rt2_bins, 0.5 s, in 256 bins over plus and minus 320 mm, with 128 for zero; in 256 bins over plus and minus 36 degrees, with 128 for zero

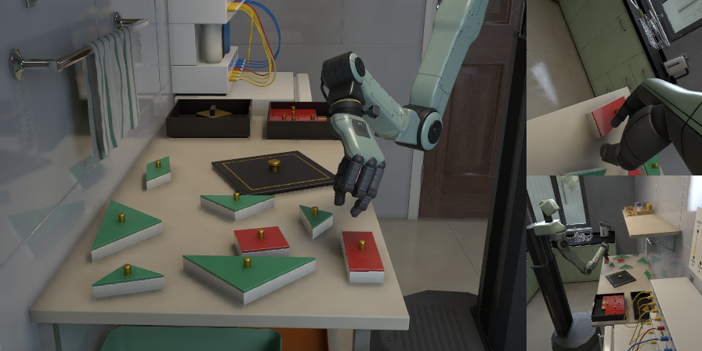R 374 514 878, 27 16 -95, -53 85 -1, 19, tips 19 30 149, 20 83 150, 8 52 89, -13 49 80. Base. Camera 415 1610 1332, 10 -93 -34, -99 -11 0

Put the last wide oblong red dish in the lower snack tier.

0 118 161 126 137 114 182 214 128 128 128 128 128 128 128 128 128 128 128 128 128 128 128
